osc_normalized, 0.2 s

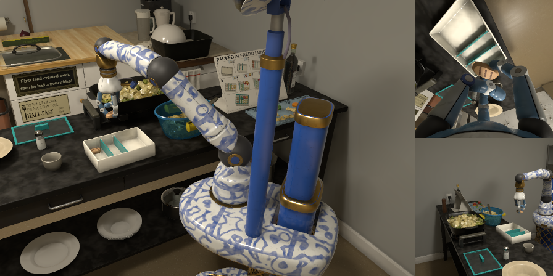R 586 -79 1054, -1 0 -100, 17 98 0, 33, tips 0 28 102, 18 10 147, -22 11 148. Base. Camera -238 988 1690, 32 -81 -50, -92 -38 2

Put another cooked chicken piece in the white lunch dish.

[0.021, 0.026, -0.077, -0.001, 0.000, -0.056, 0.74, 0.000, 0.000, 0.000, 0.000, 0.000, 0.000, 0.000, 0.000, 0.000, 0.000, 0.000, 0.000]
